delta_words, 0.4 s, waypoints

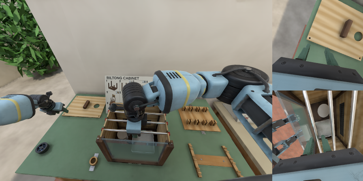R -3 416 216, 2 100 0, 7 0 100, 26. L -527 574 445, -4 92 38, 99 0 10, 50. Base. Head -6 40. Camera 659, 0 64 76, 100 0 0

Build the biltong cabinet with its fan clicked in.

R up 36 tipaway 0 L right 0 tipaway 0 B500500500 E500501
